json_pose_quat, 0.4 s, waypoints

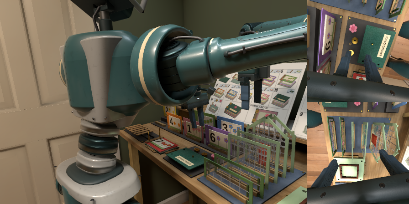R 347 -290 259, 0 0 -100, 100 1 0, 94. L 361 -78 144, 0 -14 -99, -97 25 -4, 30. Base. Camera -300 -516 409, 68 71 -20, 71 -70 -7
{"right": {"position": [0.347, -0.290, 0.259], "rotation": [0.000, 0.704, 0.710, -0.002], "gripper": 0.094}, "left": {"position": [0.361, -0.078, 0.144], "rotation": [0.041, 0.611, -0.788, 0.055], "gripper": 0.030}, "base": [0.000, 0.000, 0.000]}

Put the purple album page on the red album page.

{"right": {"position": [0.347, -0.290, 0.258], "rotation": [0.000, 0.707, 0.707, -0.003]}, "left": {"position": [0.361, -0.127, 0.145], "rotation": [0.054, 0.610, -0.787, 0.074]}}
